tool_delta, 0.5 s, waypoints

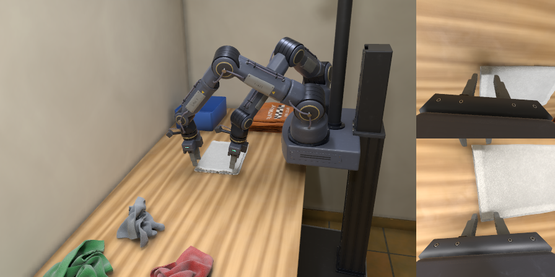R 67 754 1393, -16 97 20, 27 -15 95, 37. L -90 755 1433, 15 98 12, 28 -15 95, 37. Base. Camera 809, -2 41 91, 100 5 0

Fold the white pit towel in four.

R495495537 L500495537
